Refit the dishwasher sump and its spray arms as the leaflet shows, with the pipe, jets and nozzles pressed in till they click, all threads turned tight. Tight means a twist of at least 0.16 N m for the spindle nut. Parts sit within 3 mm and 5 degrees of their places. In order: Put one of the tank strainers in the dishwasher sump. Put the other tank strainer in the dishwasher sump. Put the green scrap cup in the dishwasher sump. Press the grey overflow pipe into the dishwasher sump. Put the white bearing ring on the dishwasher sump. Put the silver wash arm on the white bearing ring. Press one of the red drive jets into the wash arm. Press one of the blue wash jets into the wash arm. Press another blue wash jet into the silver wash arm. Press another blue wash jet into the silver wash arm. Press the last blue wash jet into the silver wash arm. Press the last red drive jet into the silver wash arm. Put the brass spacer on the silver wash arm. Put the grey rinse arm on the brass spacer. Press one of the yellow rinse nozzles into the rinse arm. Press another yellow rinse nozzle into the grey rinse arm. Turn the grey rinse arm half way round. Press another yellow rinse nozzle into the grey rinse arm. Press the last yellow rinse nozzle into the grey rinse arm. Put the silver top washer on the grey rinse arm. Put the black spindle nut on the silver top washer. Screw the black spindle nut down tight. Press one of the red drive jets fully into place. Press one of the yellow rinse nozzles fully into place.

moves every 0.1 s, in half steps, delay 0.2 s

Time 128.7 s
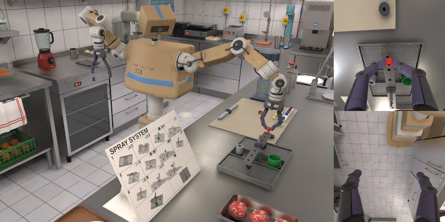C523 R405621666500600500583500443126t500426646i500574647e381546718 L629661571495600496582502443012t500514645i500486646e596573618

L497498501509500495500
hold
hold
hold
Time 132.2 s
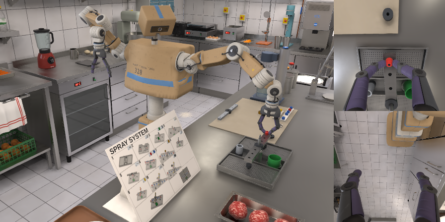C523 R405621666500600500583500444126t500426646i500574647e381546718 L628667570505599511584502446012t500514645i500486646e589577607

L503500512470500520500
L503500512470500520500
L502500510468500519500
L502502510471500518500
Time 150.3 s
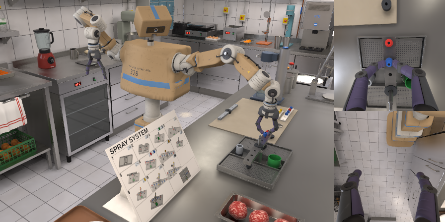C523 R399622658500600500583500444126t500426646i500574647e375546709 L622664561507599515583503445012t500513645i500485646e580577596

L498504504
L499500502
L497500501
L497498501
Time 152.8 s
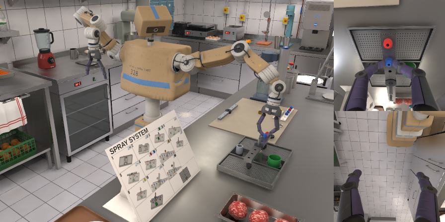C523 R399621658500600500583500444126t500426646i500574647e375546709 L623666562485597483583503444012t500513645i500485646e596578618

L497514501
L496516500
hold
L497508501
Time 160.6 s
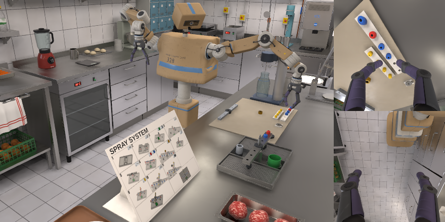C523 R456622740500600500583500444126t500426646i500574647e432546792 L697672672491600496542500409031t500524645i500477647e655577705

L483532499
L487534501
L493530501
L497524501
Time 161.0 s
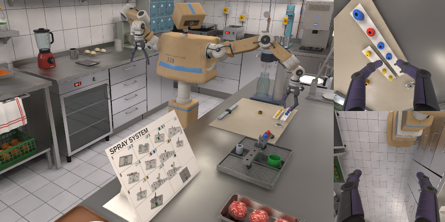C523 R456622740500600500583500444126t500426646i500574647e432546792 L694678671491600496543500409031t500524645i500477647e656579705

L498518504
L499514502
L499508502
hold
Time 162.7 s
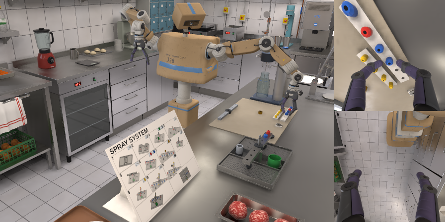C523 R456622740500600500583500444126t500426646i500574647e432546792 L694684671491600496542500409031t500524646i500477647e657583704

Lt500494500i500506500
Lt500494500i500506500
Lt500494500i500506500
Lt500496498i500507497
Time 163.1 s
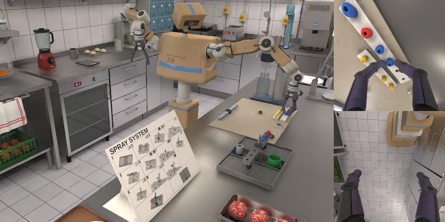C523 R456622740500600500583500444126t500426646i500574647e432546792 L694685671491600496543500409017t500518647i500484647e657584704

Lt500488494i500518491
Lt500480490i500528484
L498496504497500501500t500478489i500530483
L498492504
L499488502
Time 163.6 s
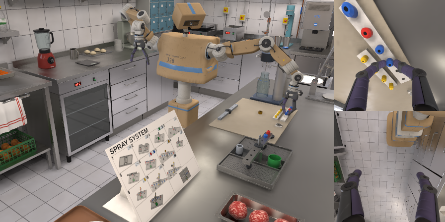C523 R456622740500600500583500444126t500426646i500574647e432546792 L694685671491600496543500409013t500516646i500486646e657584704

L499482502t500479490
L499478502
L498466499501498498500
L494454493503494499500
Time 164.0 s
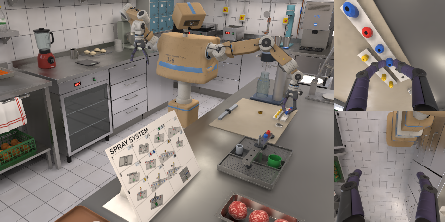C523 R456621740500600500583500444126t500426646i500574647e432546792 L694683671491599495542499409012t500515646i500487646e657582705

L482438471506484496500
L472428444510472491500
L461422423514460488500
L457422412514456487500
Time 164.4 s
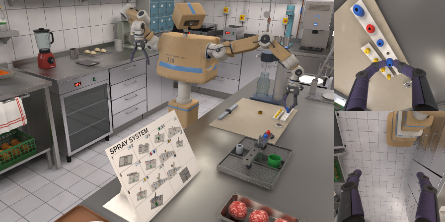C523 R456621741500600500583500444126t500426646i500574647e432546792 L693674668493600496547500412012t500515646i500487646e654576704

L458428415513456486500
L463440428510462487500
L472454449507472490500
L481468468503480493500
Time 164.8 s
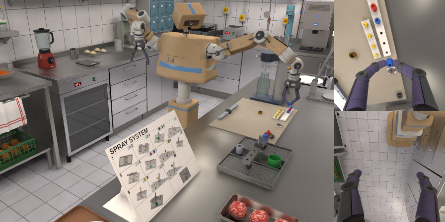C523 R456622740500600500583500444126t500426646i500574647e432546792 L685658651503600506572502430012t500515646i500487646e644570690

L490482487
L497492497
hold
hold
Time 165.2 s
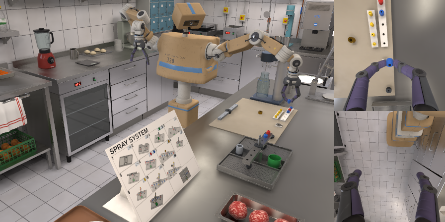C523 R456622740500600500583500444126t500426646i500574647e432546792 L681652643508599510581499442012t500515646i500487646e636570681

hold
B502500500
B506500500
B512500500
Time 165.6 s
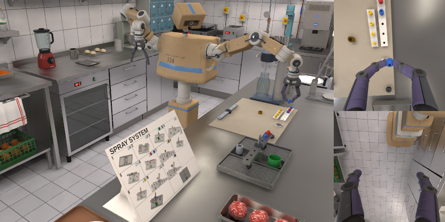C523 R456621740500600500583500444126t500426646i500574647e432546792 L681652642508599510581499442012t500515646i500487646e636571681

B517500500
B521499500
B526499500
B531500500
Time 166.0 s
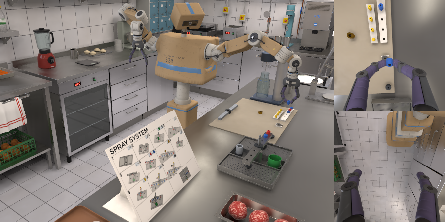C523 R453622736500600500583500444126t500426646i500574647e429546788 L678652638508599509581499442012t500515646i500487646e634571677

B534500500
B538499500
B543499500
B546499500
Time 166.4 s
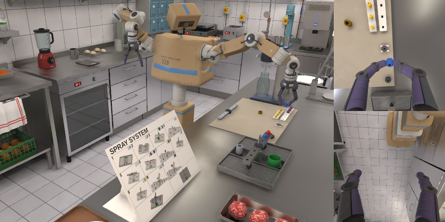C523 R445621725500600500583500444126t500426646i500574647e422546778 L670652627508599510581499442012t500515646i500487646e627571667

B547499500
B549499500
B550499500
B553499500
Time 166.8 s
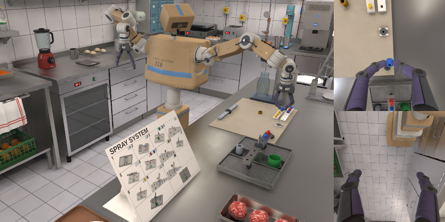C523 R433622709500600500583500444126t500426646i500574647e411546763 L658652611508599510581499442012t500515646i500487646e616571652

B553499500
B551499500
B550499500
B550500500
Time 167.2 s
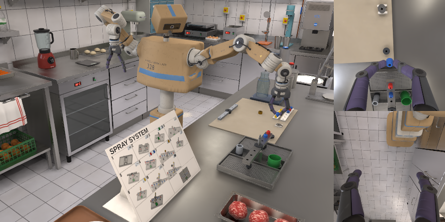C523 R421622691500600500583500444126t500426646i500574647e399546745 L646652593508599510581499442012t500515646i500487646e603571634

B548500500
B547499500
B545499500
B541499500
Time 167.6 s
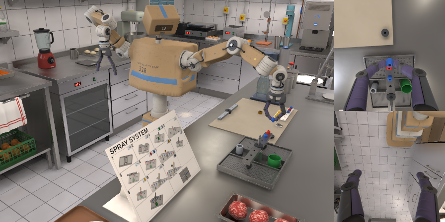C523 R409621674500600500583500444126t500426646i500574647e387546728 L634652576508599510581499442012t500515646i500487646e591571617

B538499500
B534500500
B531500500
B526499500
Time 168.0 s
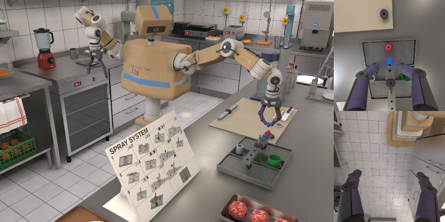C523 R399621661500600500583500444126t500426646i500574647e376546714 L624652562508599509581499442012t500515646i500487646e581571603

B522499500
B516500500
B512500500
B506500500
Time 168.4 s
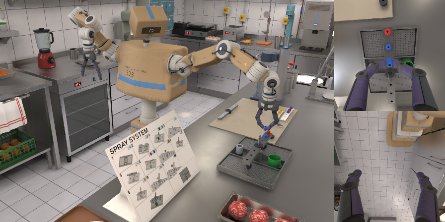C523 R393622652500600500583500444126t500426646i500574647e370546705 L618652554508599510581499442012t500515646i500487646e574571594

hold
hold
hold
hold
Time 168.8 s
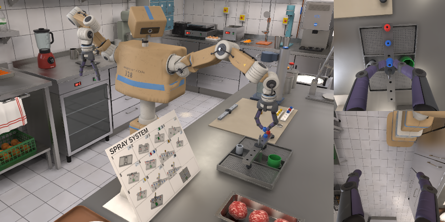C523 R392621650500600500583500444126t500426646i500574647e368546702 L617652552508599510581499442012t500515646i500487646e572571591

L497516503
L497534503
L498542504499500502500
L498536506
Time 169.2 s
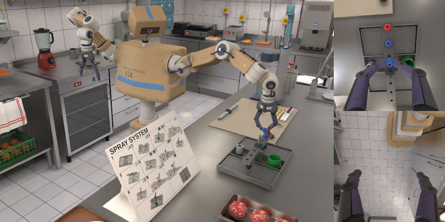C523 R392622650500600500583500444126t500426646i500574647e368546702 L617655552508599510581500442012t500515646i500487646e573571591

L498518504
hold
L498496504498500499500
hold
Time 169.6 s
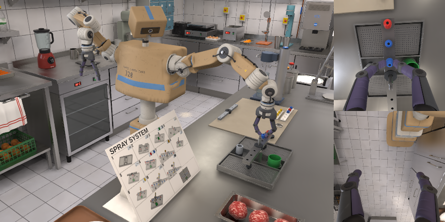C523 R392621650500600500583500444126t500426646i500574647e368546702 L616661552507599510581500442012t500515646i500487646e575575591

hold
hold
hold
hold
hold
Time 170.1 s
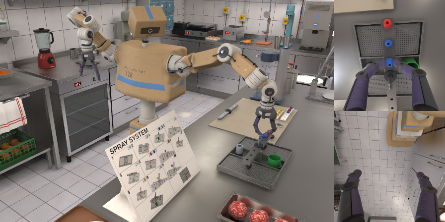C523 R392622650500600500583500444126t500426646i500574647e368546702 L616661552507599509581500442012t500515646i500487646e575575591

L497496503
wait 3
L500504504500498500500t500475487i500535479
L500512504t500474486i500536478
L498514504500498500500
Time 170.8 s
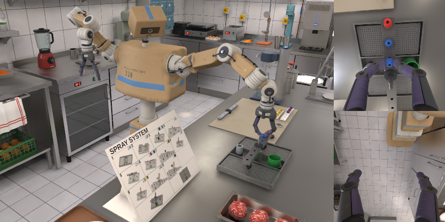C523 R392621650500600500583500444126t500426646i500574647e368546702 L616661552507599509581500442012t500515646i500487646e575575591

L498510504t500474486i500537477
L498508504
L498506504
hold
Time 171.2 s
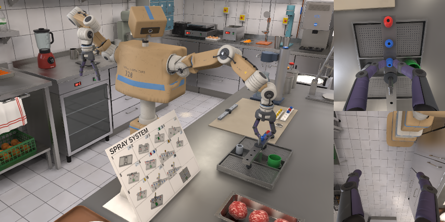C523 R392621650500600500583500444126t500426646i500574647e368546702 L616664552507599509582500443012t500515645i500487646e576576591

L497498501
L496498500
L496498498
L496500498
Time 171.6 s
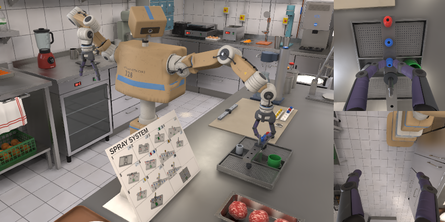C523 R392621650500600500583500444126t500426646i500574647e368546702 L616665552507599509582500443012t500515645i500487646e576577590

L496498498497500501500
L498498504487500510500
L503498508478500517500
L504498511472500520500
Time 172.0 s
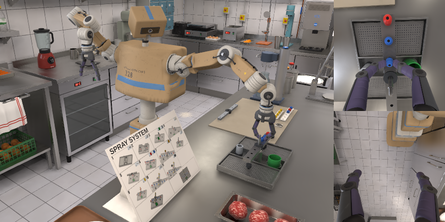C523 R392622650500600500583500444126t500426646i500574647e368546702 L616665551506599508582500443012t500515645i500487646e575577590

L503500512469500522500
L502500512467500521500
L502502510472502519500
L501502507482500512500
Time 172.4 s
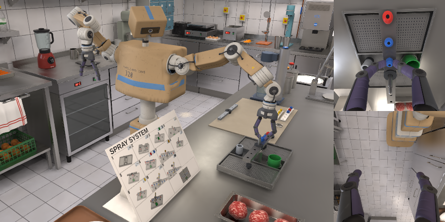C523 R392621650500600500583500444126t500426646i500574647e368546702 L617665552492599488582500443012t500515645i500487646e585577603

L498502504493500506500
hold
hold
hold
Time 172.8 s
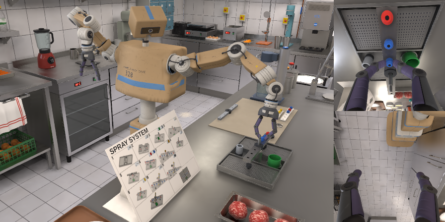C523 R392621650500600500583500444126t500426646i500574647e368546701 L617665553484596477582500443012t500515645i500487646e591579612

hold
L497502501503500499500
L497502501504500500500
L497504501
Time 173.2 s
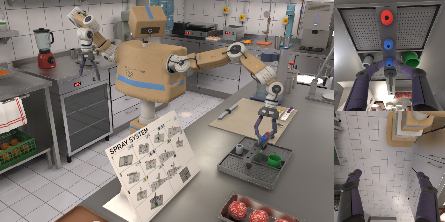C523 R392622650500600500583500444126t500426646i500574647e368546701 L617666553485596478582500443012t500515645i500487646e591579612

L497508501
L497512501
L497512501
L497514501
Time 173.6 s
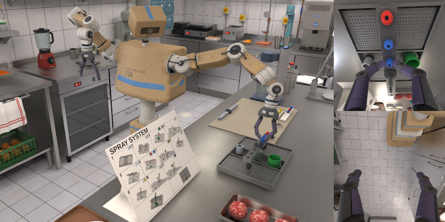C523 R392622650500600500583500444126t500426646i500574647e368546701 L617666553485597479582501443012t500515645i500486646e590579611

L497516501
hold
L497510501
hold
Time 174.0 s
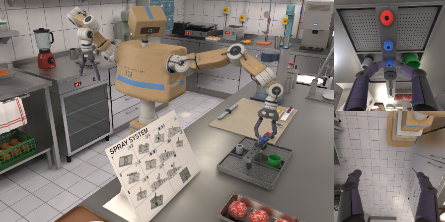C523 R392622650500600500583500444126t500426646i500574647e368546701 L617667553485597479582501443012t500514645i500486646e590580610

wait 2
L497502501
L498494499503500499500
L497492497512500492500
L495492496523500488500
L494496498517500490500
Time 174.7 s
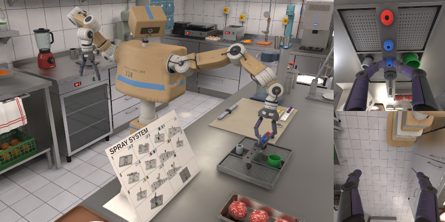C523 R392621650500600500583500444126t500426646i500574647e368546701 L617667553486597481582501443012t500514645i500486646e590580610

L496498500
hold
hold
Lt500480491i500529485
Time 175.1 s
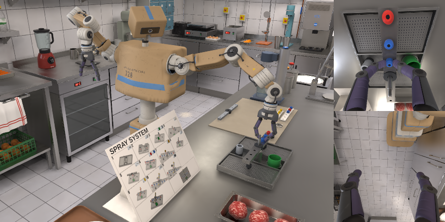C523 R392622650500600500583500444126t500426646i500574647e368546701 L617666552491599490582502443012t500515645i500486646e586579603

Lt500493497i500511496
Lt500501500i500499500
Lt500503500i500497500
Lt500504500i500495500
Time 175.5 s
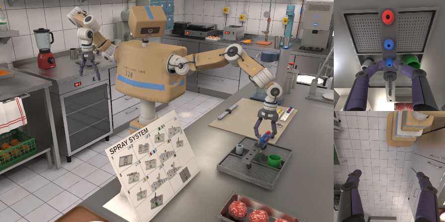C523 R392621650500600500583500444126t500426646i500574647e368546702 L617666552491599490582502443013t500516645i500486646e586579603

Lt500508500i500492500
Li500491500
Lt500504500
Li500498500
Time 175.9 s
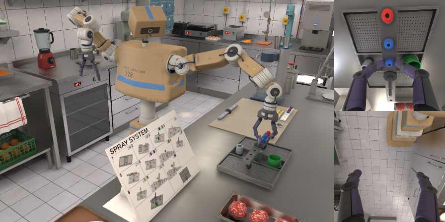C523 R392622650500600500583500444126t500426646i500574647e368546701 L617667552491599490582502443026t500522645i500480646e586579603

hold
Lt500500501
hold
L498494504
L498476504
L499456506500494500500
L504450517504476502500
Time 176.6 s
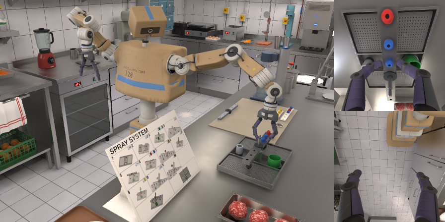C523 R392621650500600500583500444126t500426646i500574647e368546702 L617666552491599490582502443032t500524646i500476646e586578603

L510454528506456501500
L514472534508440501500
L515488537508432501500
L516498539509428499500
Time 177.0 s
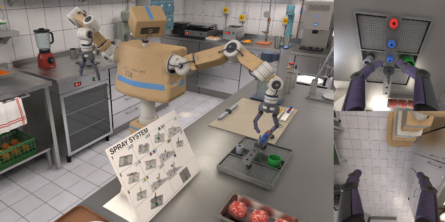C523 R392622650500600500583500444126t500426646i500574647e368546702 L618658555493599491591503458032t500524646i500476646e585574605

L515498541507428499500
L516496539507430499500
L516496539505428498500
L516496539505426498500
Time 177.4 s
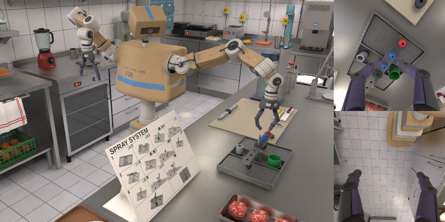C523 R392621650500600500583500444126t500426646i500574647e368546702 L621657562497600493600504508032t500524646i500476646e588574610

L516496539505428498500e508504521
L516498539503428497500e507498520
L515498541503428497500e504494521
L515496541502428496500e505496524
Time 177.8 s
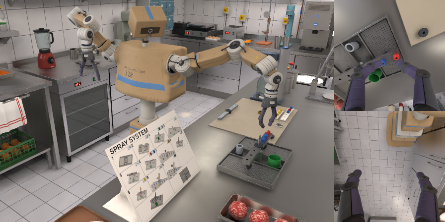C523 R392621650500600500583500444126t500426646i500574647e368546702 L625656570501600496582502558032t500524646i500476646e590575615

L514496539501428494500e504494521
L516496539501426494500e504498521
L516498539500428496500e503498519
L516500535498434495500e504498517
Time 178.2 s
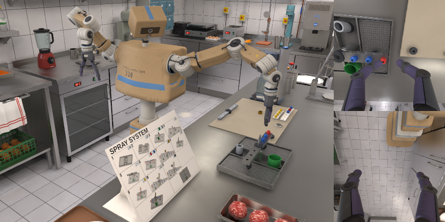C523 R392622650500600500583500444126t500426646i500574647e368546702 L629657578505600499542499591032t500524646i500476646e591574620

L513504531498442495500
L508512523499458497500
L504520517499476497500
L501514509499488497500
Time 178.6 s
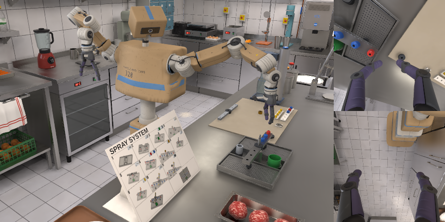C523 R392621650500600500583500444126t500426646i500574647e368546701 L632657585509600501494499600032t500524646i500476646e592573625

hold
L499496502
L499496502
hold
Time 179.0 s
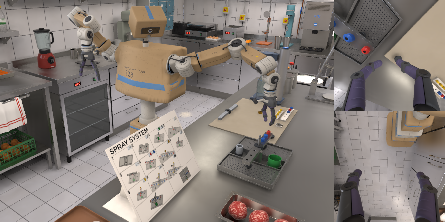C523 R392621650500600500583500444126t500426646i500574647e368546701 L633660587510599502482500598032t500524646i500476646e594576627

B496500500
B487500500
B477500500
B469500500
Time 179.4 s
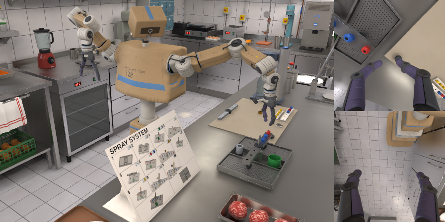C523 R392622650500600500583500444126t500426646i500574647e368546702 L633660587510599502482500598032t500524646i500476646e594576627

B460500500
B452500501
B444500501
B438501500
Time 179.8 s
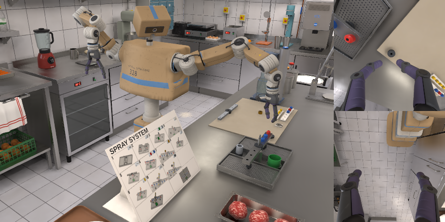C523 R399621661500600500583500444126t500426646i500574647e375546713 L640660597510599502482500598032t500524646i500476646e601576638

B435501500
B432500501
B429500501
B429500500
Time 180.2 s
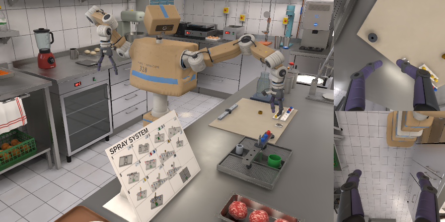C523 R414621682500600500583500444126t500426646i500574647e390546733 L655660618510599502482500598032t500524646i500476646e615576658

B428500500
B430500501
B433500501
B440500500
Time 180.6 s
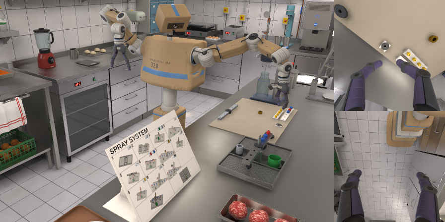C523 R430621706500600500583500444126t500426646i500574647e406546757 L672660643510599502482500598032t500524646i500476646e632576683

B445501500
B451501501
B459500501
B469500500
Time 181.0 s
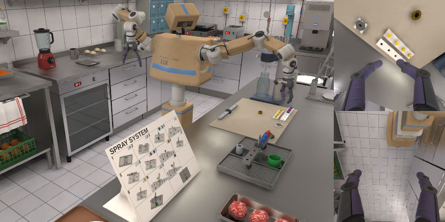C523 R445621728500600500583500444126t500426646i500574647e421546779 L687660665510599502482500598032t500524646i500476646e647576705

B477500500
B487500500
hold
hold
